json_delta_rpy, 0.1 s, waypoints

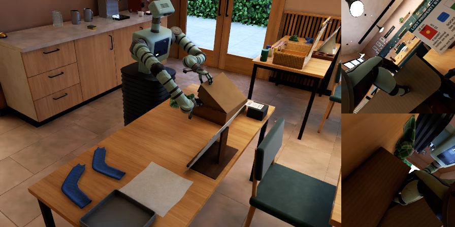R 573 -167 98, 55 80 -25, -82 57 0, 12, tips 11 28 104, 17 52 105, 4 53 105. L 562 -108 219, 43 -3 -90, -90 7 -43, 41, tips 13 -12 105, 18 -66 106, 3 -66 105. Base. Camera 1295 -1673 968, -47 73 -50, 83 56 2

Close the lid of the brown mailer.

{"right": {"position": {"x": 0.1, "y": 0.2, "z": -3.5}, "rotation": {"roll": 0.3, "pitch": -0.5, "yaw": -0.5}, "grip": 0.15, "thumb": {"thumb_x": 1.1, "thumb_y": -0.2, "thumb_z": -0.4}, "index": {"index_x": 0.6, "index_y": 0.5, "index_z": 0.1}, "middle": {"middle_x": 0.0, "middle_y": 0.1, "middle_z": 0.0}}, "left": {"position": {"x": 5.3, "y": -0.6, "z": -2.6}, "rotation": {"roll": 0.0, "pitch": -0.6, "yaw": 0.1}, "grip": 0.31, "thumb": {"thumb_x": 0.0, "thumb_y": -8.7, "thumb_z": -1.1}, "index": {"index_x": 0.0, "index_y": 5.0, "index_z": -1.0}, "middle": {"middle_x": 0.0, "middle_y": 2.0, "middle_z": 0.0}}, "base": {"forward": 0.0, "left": 0.7, "turn_left": 0.0}}
